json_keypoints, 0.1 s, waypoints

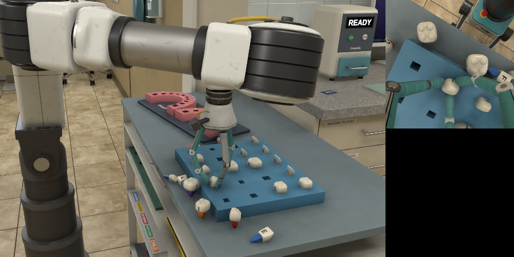R 393 -100 47, 0 0 -100, -1 100 0, 21, tips 0 -16 199, 15 8 199, -15 8 199. Base. Camera 67 -903 527, 29 88 -37, 95 -31 2
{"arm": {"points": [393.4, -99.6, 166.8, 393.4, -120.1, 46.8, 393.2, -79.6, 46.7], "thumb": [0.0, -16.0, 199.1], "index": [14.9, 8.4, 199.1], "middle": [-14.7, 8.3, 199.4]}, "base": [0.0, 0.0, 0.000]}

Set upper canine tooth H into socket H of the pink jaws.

{"arm": {"points": [393.4, -99.8, 179.7, 393.8, -113.1, 59.8, 393.5, -87.2, 59.7], "thumb": [0.0, -7.2, 196.3], "index": [4.4, 2.4, 195.4], "middle": [-2.8, 2.2, 195.5]}}
